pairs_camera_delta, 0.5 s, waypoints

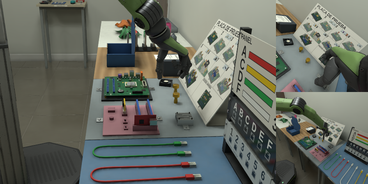R 108 -58 1002, -7 91 40, 93 -9 36, 62, tips 15 8 124, 24 85 125, 6 85 125, -10 40 66. Base. Camera 1273, 2 -92 -39

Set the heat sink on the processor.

position x=+41 y=-25 z=-93 rotation rx=+3.9 ry=+18.3 rz=+6.2 grip=+1 thumb thumb_x=+0 thumb_y=+0 thumb_z=+0 index index_x=+0 index_y=+0 index_z=+0 middle middle_x=+0 middle_y=+0 middle_z=+0 ring ring_x=+0 ring_y=+0 ring_z=+0
